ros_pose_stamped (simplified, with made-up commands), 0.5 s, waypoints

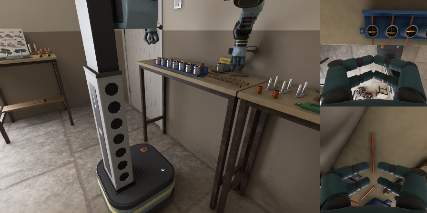R 537 -252 844, -1 1 -100, -77 -64 0, 14, tips 19 -15 109, 19 15 109, -19 15 109, -19 -15 109. L 325 265 960, 0 0 -100, 0 -100 0, 0, tips 19 6 109, 19 -7 109, -19 -7 108, -19 6 108. Base. Camera -314 -755 1063, 51 74 -43, 82 -57 -1
right_pose: {position: {x: 0.5375, y: -0.2519, z: 0.8444}, orientation: {x: -0.906, y: 0.424, z: 0.005, w: 0.002}}
right_gripper: {position: 0.0140}
right_thumb: {thumb_x: 0.0186, thumb_y: -0.0152, thumb_z: 0.1093}
right_index: {index_x: 0.0186, index_y: 0.0149, index_z: 0.1089}
right_middle: {middle_x: -0.0186, middle_y: 0.0154, middle_z: 0.1089}
right_ring: {ring_x: -0.0186, ring_y: -0.0149, ring_z: 0.1089}
left_pose: {position: {x: 0.3253, y: 0.2651, z: 0.9602}, orientation: {x: -1.000, y: 0.002, z: 0.000, w: 0.000}}
left_gripper: {position: 0.0000}
left_thumb: {thumb_x: 0.0186, thumb_y: 0.0061, thumb_z: 0.1086}
left_index: {index_x: 0.0186, index_y: -0.0071, index_z: 0.1089}
left_middle: {middle_x: -0.0186, middle_y: -0.0068, middle_z: 0.1083}
left_ring: {ring_x: -0.0186, ring_y: 0.0063, ring_z: 0.1083}
base: {forward: 0.0000, left: 0.0000, turn_left: 0.000}

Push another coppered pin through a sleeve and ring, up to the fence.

right_pose: {position: {x: 0.5393, y: -0.2515, z: 0.8350}, orientation: {x: -0.907, y: 0.422, z: 0.001, w: 0.002}}
right_thumb: {thumb_x: 0.0188, thumb_y: -0.0151, thumb_z: 0.1092}
right_index: {index_x: 0.0186, index_y: 0.0156, index_z: 0.1091}
right_middle: {middle_x: -0.0186, middle_y: 0.0169, middle_z: 0.1089}
right_ring: {ring_x: -0.0186, ring_y: -0.0156, ring_z: 0.1090}
left_pose: {position: {x: 0.3248, y: 0.2650, z: 0.9603}, orientation: {x: -1.000, y: 0.001, z: -0.002, w: 0.000}}
left_thumb: {thumb_x: 0.0186, thumb_y: 0.0060, thumb_z: 0.1077}
left_index: {index_x: 0.0186, index_y: -0.0056, index_z: 0.1076}
left_middle: {middle_x: -0.0186, middle_y: -0.0063, middle_z: 0.1078}
left_ring: {ring_x: -0.0186, ring_y: 0.0049, ring_z: 0.1071}
base: {forward: 0.0000, left: -0.0002, turn_left: 0.000}
